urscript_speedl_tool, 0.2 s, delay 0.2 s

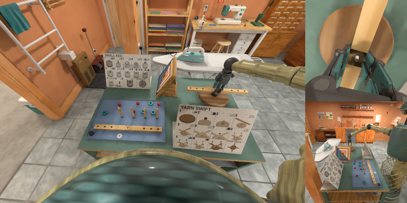R 525 660 680, 0 100 -1, -9 -1 -100, 36. Base. Head 3 50. Camera 1565, 0 77 64, 100 0 0

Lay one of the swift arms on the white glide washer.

speedl(in_tool([-0.001, -0.003, 0.004, 0.00, 0.00, 0.00]), a=5)
rq_move(132)
set_base([0.000, 0.000, 0.00])
set_head([0.00, 0.00])
